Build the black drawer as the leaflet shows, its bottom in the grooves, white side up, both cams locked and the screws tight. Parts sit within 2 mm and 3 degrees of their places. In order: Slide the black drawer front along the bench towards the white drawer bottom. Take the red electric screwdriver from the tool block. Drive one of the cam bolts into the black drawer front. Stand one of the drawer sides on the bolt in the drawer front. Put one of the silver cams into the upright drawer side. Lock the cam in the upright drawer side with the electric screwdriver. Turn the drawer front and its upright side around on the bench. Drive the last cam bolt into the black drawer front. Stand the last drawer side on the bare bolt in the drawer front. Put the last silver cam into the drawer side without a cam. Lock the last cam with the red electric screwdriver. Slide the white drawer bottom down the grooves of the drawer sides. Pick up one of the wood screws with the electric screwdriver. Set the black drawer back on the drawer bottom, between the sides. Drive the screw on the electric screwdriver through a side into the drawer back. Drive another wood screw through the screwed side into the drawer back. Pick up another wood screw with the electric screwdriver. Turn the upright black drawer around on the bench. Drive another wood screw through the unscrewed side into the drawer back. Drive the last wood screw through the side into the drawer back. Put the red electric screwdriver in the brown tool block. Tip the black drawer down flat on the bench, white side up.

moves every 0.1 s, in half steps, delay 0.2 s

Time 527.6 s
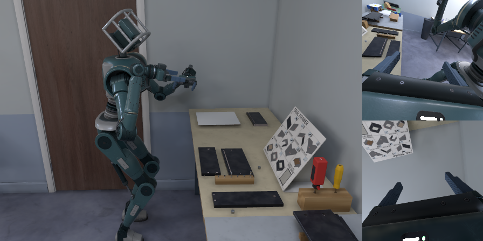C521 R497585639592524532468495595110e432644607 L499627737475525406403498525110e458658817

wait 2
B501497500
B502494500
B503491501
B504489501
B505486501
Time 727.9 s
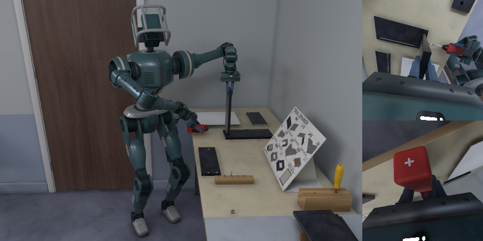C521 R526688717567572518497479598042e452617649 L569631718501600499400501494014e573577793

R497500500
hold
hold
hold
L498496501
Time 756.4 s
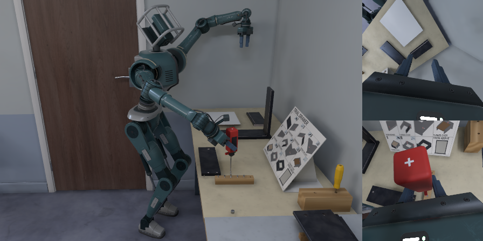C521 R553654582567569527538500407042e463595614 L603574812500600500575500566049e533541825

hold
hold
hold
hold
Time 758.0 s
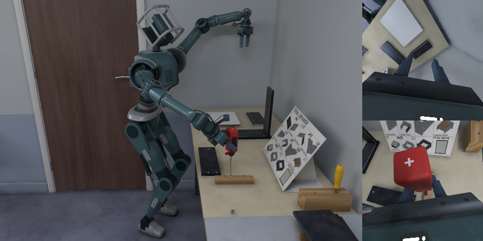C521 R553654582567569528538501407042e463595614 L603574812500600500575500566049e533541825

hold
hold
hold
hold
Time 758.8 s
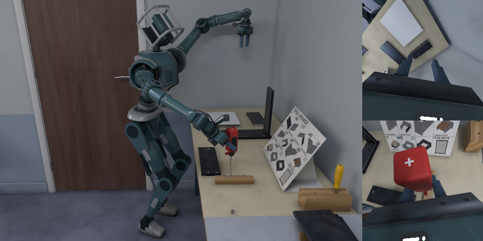C521 R553654582566569527538501407042e463595614 L603574812500600500575500566049e533541825

hold
hold
hold
hold
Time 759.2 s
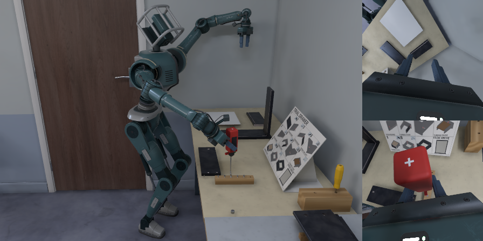C521 R553654582567569528538501407042e463595614 L603574812500600500575500566049e533541825

hold
hold
hold
hold
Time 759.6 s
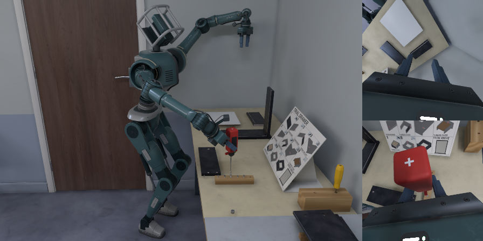C521 R553654582567569528538501407042e463595614 L603574812500600500575500566049e533541825

hold
hold
hold
hold
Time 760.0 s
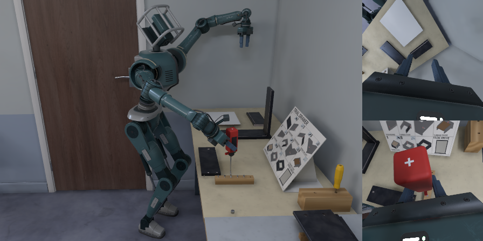C521 R553654582567569527538500407042e463595614 L603574812500600500575500566049e533541825

hold
hold
hold
hold
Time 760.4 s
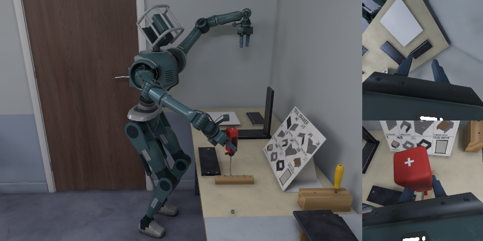C521 R553654582566569528538501407042e463595614 L603574812500600500575500566049e533541825

hold
hold
hold
hold
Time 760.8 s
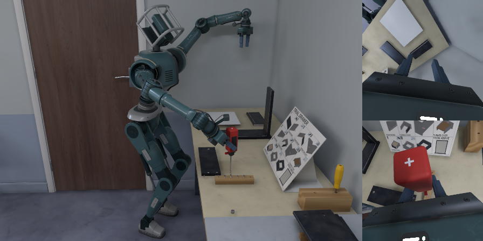C521 R553653582567569528538501407042e463595614 L602574812500600500575500566049e533541825

hold
hold
hold
hold
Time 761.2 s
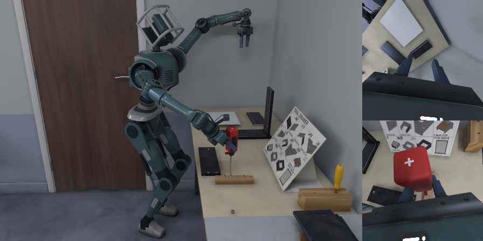C521 R553653582567569528537501407042e463595614 L602574812500600500575500566049e533541825

hold
hold
hold
hold
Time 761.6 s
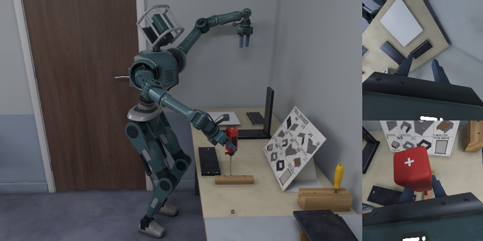C521 R553653582567569528537501407042e463595614 L602574812500600500575500566049e533541825

hold
hold
hold
hold
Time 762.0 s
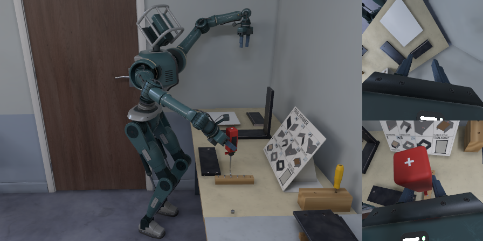C521 R553653582566570527537501407042e463595614 L602574812500600500575500566049e533541825

hold
R502508499
R503504498
R505504497
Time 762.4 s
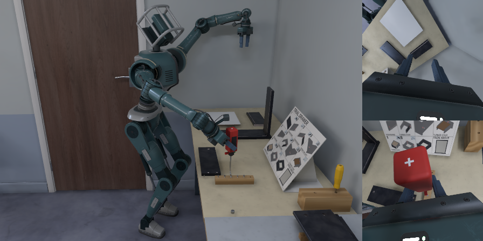C521 R553653582566570528537501407042e463595614 L602574812500600500575500566049e533541825

R505504497
R505508497
R503510498
hold
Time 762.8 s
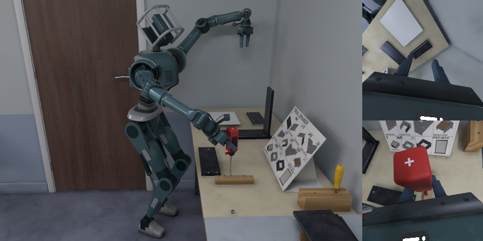C521 R554653581566570527537501407042e463595614 L603574811500600500575500566049e533541825

hold
hold
hold
hold
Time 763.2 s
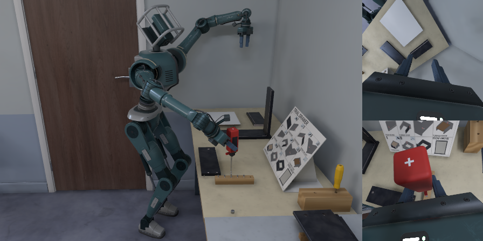C521 R554654581567569527538500407042e463595614 L603574812500600500575500566049e533541825

hold
hold
hold
hold
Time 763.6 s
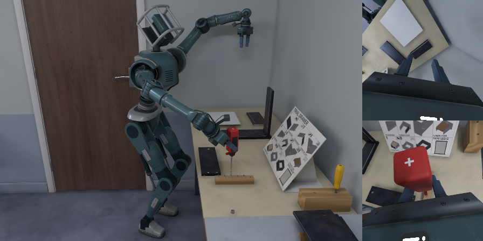C521 R554654581567569527537500407042e463595614 L603574811500600500575500566049e533541825

hold
hold
hold
hold
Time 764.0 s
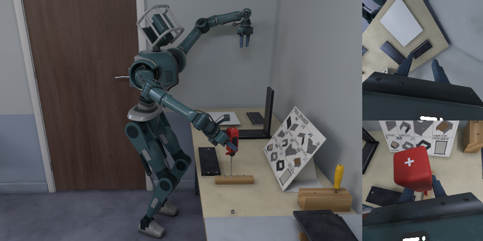C521 R554654581567569527537500407042e463595614 L603574811500600500575500566049e533541825

hold
hold
hold
hold
